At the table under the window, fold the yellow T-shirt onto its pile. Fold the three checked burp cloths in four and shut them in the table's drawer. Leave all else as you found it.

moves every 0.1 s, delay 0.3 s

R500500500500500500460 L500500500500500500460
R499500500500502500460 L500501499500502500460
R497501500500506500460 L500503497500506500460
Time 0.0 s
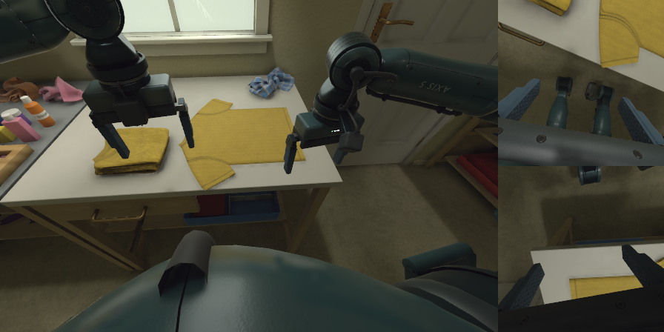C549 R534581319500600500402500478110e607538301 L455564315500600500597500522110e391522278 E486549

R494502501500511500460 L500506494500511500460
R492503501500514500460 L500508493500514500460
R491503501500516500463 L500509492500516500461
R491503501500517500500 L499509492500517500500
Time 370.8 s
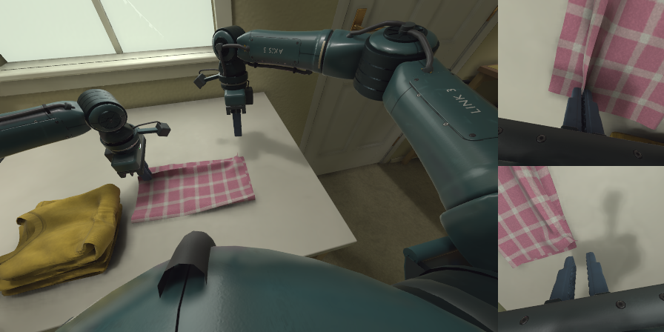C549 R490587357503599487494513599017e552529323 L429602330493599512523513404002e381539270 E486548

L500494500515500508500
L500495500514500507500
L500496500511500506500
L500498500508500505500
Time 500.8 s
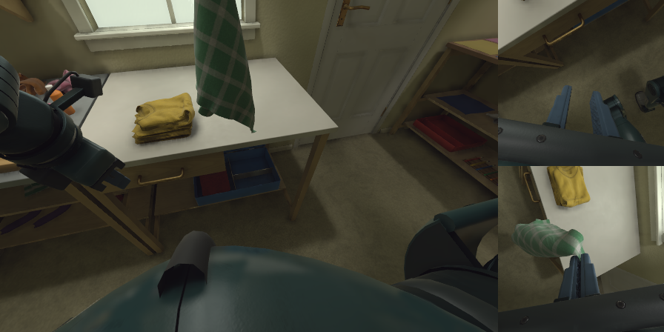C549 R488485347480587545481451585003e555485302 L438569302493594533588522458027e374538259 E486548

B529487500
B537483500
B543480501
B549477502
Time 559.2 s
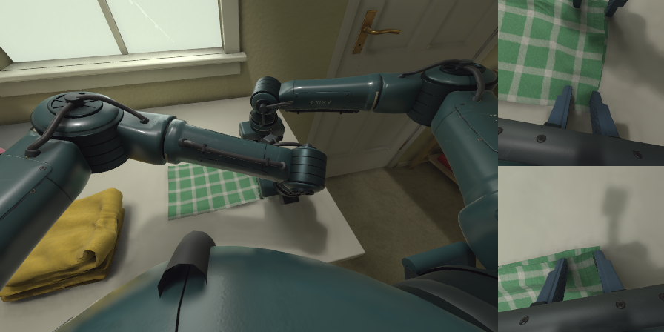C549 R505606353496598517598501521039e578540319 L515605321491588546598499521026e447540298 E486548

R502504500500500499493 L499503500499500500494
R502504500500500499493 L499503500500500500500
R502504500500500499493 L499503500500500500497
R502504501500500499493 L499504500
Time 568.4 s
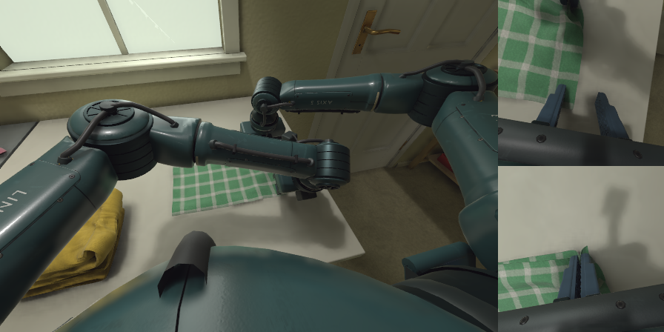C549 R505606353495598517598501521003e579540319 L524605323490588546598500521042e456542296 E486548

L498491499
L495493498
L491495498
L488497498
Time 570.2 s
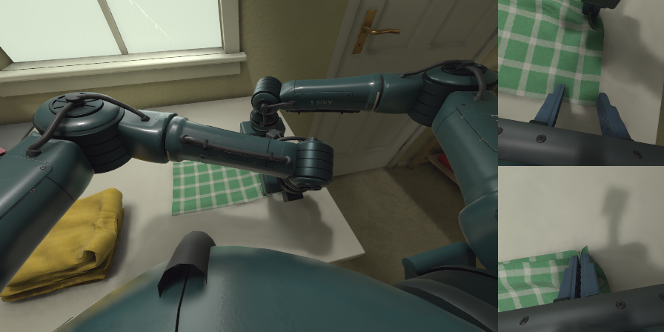C549 R505606353495598517598501521003e579540319 L516602320490588546598500521045e447540298 E486548

hold
L500502500
hold
hold
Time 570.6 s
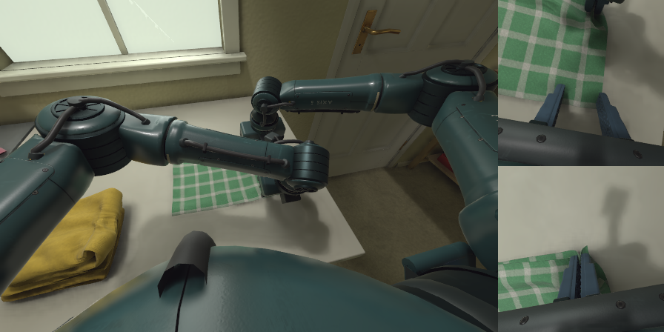C549 R505606353495598517598501521003e579540319 L515605321490589545598500521045e447542298 E486548

hold
L500501501
L500502502
L499503502
L499503502
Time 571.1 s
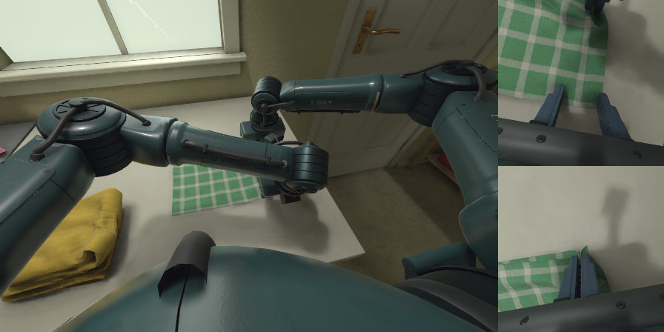C549 R505606353495598517598501521003e579540319 L515605321490589545598500521045e447542297 E486548

L499504502
hold
hold
L499503501500500501493
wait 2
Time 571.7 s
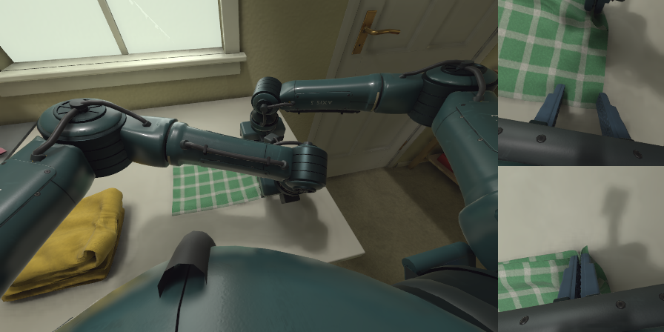C549 R505606353495598518598501521003e579540319 L515605321491588546598499521045e447542298 E486548

L499503501499500500493
hold
L499504501500500500493
hold
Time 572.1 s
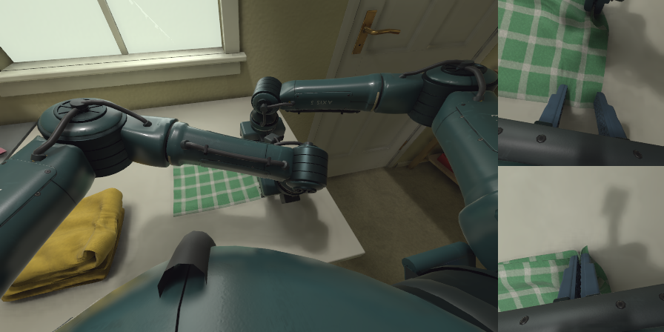C549 R505606353495598517598501521003e579540319 L515605321490588546598500521034e447542298 E486548

L499503500499500501493
hold
L499504501500500500493
hold
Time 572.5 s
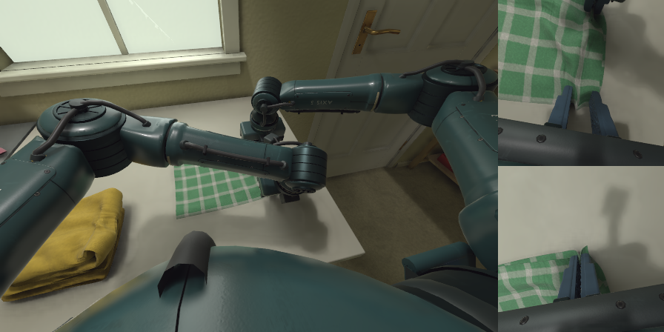C549 R505606353495598517598501521003e579540319 L515605321491588546598499521019e447542298 E486548

L499504500499499501495
hold
L500504500499500500497
hold
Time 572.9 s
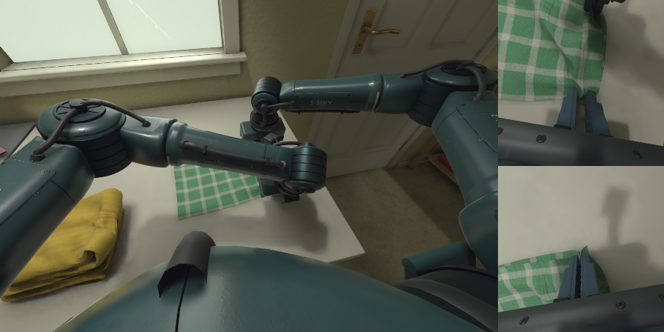C549 R505606353495598517598501521003e579540319 L515605322491588546598499521008e447542298 E486548

hold
hold
L499504500500500501497
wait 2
L499503500499500500500
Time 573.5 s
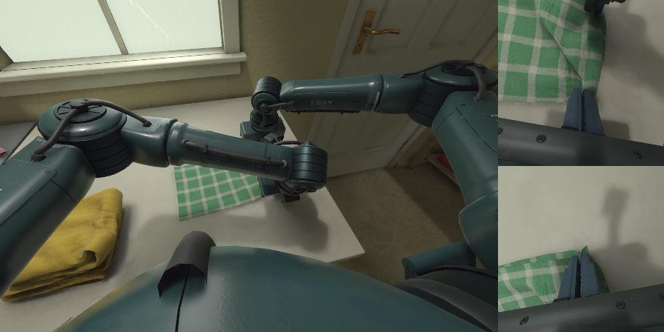C549 R505606353495598517598501521003e579540319 L515605322491588546598499521002e447542298 E486548

hold
L500504500
hold
hold
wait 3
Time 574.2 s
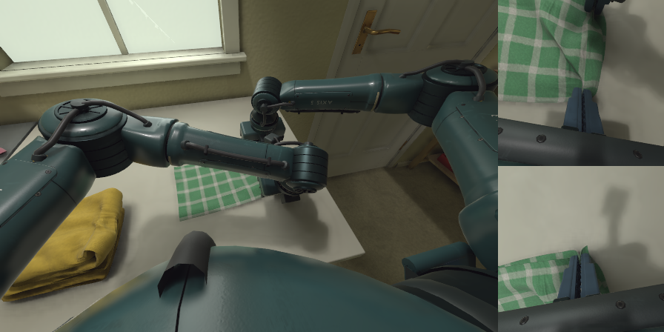C549 R505606353495598517598501521003e579540319 L515605321490588546598500521002e447542298 E486548

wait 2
R500501500 L499501500
R500497500 L499497500498500500500
R500492500500500499500 L498492500
R500487500 L498488500499500500500
R499486500 L499486499499500500500
R499486500 L499486499498500500500
R499487500500500499500 L499488499
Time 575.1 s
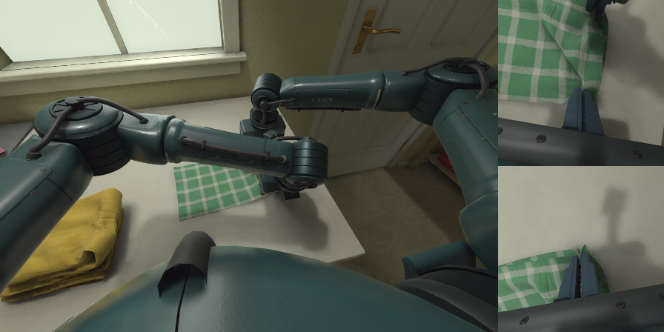C549 R505603353496598517598500521003e579538319 L515602321490589545598500521002e446541297 E486548

R500489500 L499489500499501500500
R500493501 L499492500
R500495501 L499495500499500500500
hold
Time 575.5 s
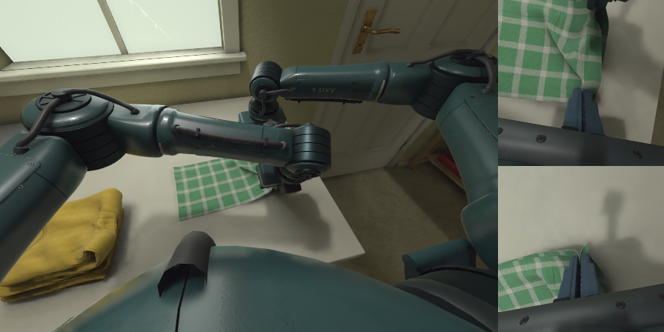C549 R505597353497598517598499521003e578536319 L514597321491590543598500521002e445538298 E486548

R500499500 L500499500
hold
hold
R497495499 L498495499
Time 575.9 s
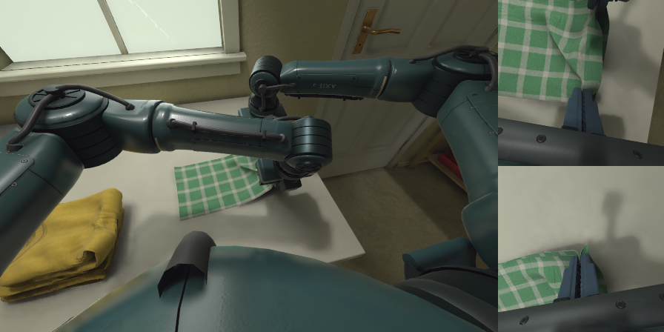C549 R505596353497598517598499521003e578535319 L514595321491590542598500521002e445538298 E486548

R494490499500499499500 L495489498501499499500
R490485498500498498500 L491484497501498498500
R487483497500498498500 L488482497501498498500
R485484496501498498500 L486483496501498497500
R483487495501498498500 L484486495501498497500
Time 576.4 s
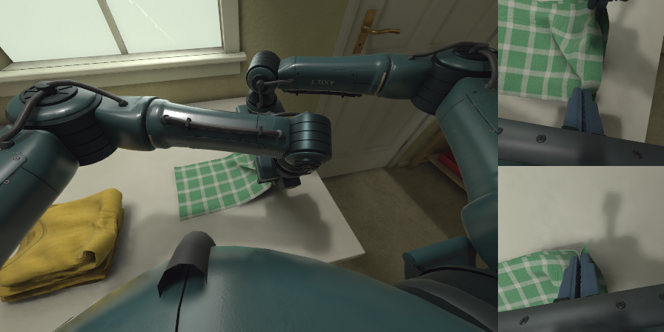C549 R504593353498599517597498522003e577534320 L513592320491590543598499522002e443537298 E486548

R481490495501499497500 L482488495501499496500
R479490495502499497500 L480490494501499496500e474493496
R478492494502498497500e475493503 L478492494501499496500
R477495494502498497500 L478495493501499496500
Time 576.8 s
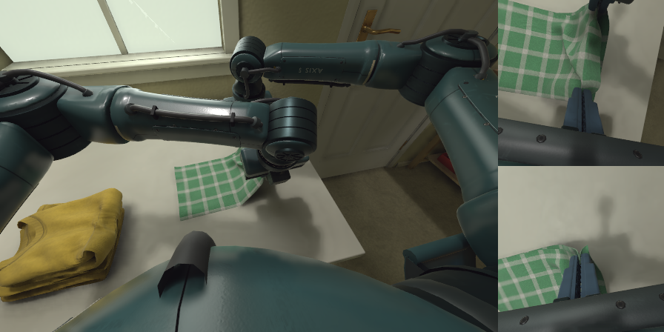C549 R497587351500598518597495525003e571531321 L506586318494590544597495524002e436534297 E486548

R478497494503499496500 L479498494501500495500
R478502494503500495500 L479502494501501494500
R478504495503499495500 L479503494502501494500
R478505495503499495500 L479504493502500493500
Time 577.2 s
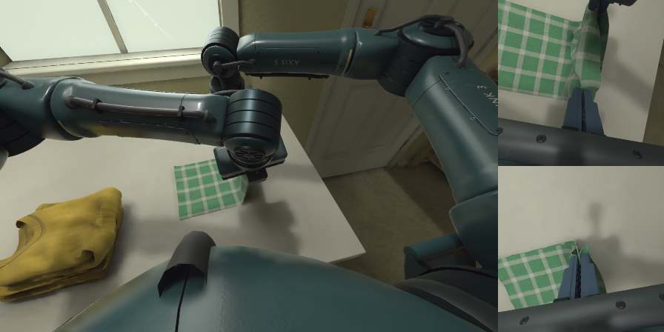C549 R487583348504598521596490527003e561527323 L497582316499589546596488525002e424531296 E486548

R479507495504500495500 L479506494502501493500
R479508495504500494500 L479507495502501493500
R481509495504500494500 L481509494502501493500
R482509495503500495500 L482510494502501494500
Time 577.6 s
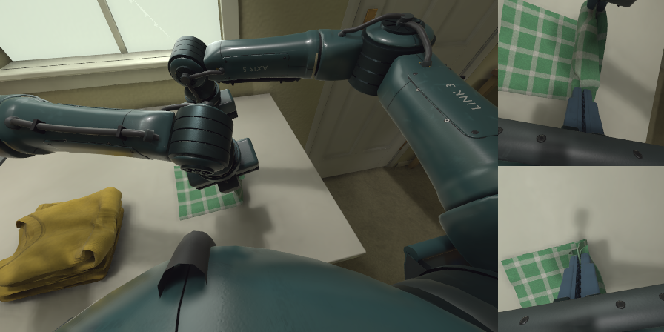C549 R478584346511596525595482527003e548527323 L488583313508587548595478524002e410534291 E486548

R483512495503500496500 L483512495502501494500
R484514495503500496500 L484515496502502494500
R484515495503500496500 L485517495502502494500
R485516496503500496500 L485517495502501494500
